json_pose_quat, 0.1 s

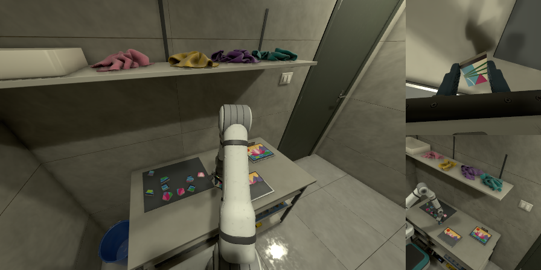R 464 -196 59, 0 0 -100, 93 36 1, 42. Base. Camera 6 116 824, 76 -32 -56, -39 -92 0
{"arm": {"position": [0.464, -0.196, 0.059], "rotation": [0.000, 0.567, 0.823, 0.003], "gripper": 0.042}, "base": [0.000, 0.000, 0.000]}

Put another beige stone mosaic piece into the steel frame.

{"arm": {"position": [0.432, -0.248, 0.058], "rotation": [0.002, 0.692, 0.722, -0.002], "gripper": 0.037}}
